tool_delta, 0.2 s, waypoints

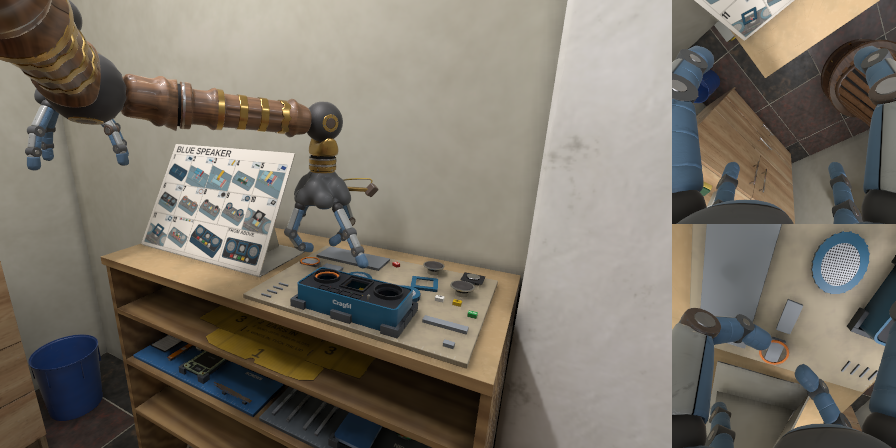R -31 313 834, -2 100 2, -80 0 -60, 46, tips 0 -33 163, 146 0 158, 0 33 163, -137 0 165. L -568 111 874, 0 100 0, 95 0 -30, 195, tips 0 110 179, 110 0 179, 0 -110 179, -110 0 179. Camera 373, 0 29 96, 100 -1 0

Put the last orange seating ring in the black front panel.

R474508516501499510499t500501500i500500500m500500500r495500495 L500500500500500500500
